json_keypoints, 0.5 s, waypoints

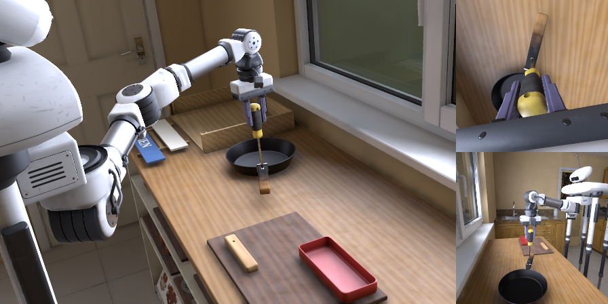R 828 318 223, 2 -1 -100, -100 9 -2, 32. Base. Camera 74 -891 760, 43 81 -40, 85 -52 -12
{"arm": {"points": [826.3, 319.5, 343.4, 854.4, 315.9, 223.8, 802.2, 320.6, 222.9]}, "base": [0.0, 0.0, 0.000]}

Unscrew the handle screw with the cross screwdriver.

{"arm": {"points": [827.5, 320.1, 341.5, 839.4, 338.4, 221.5, 820.1, 299.8, 221.5]}, "base": [-0.1, 0.3, 0.000]}
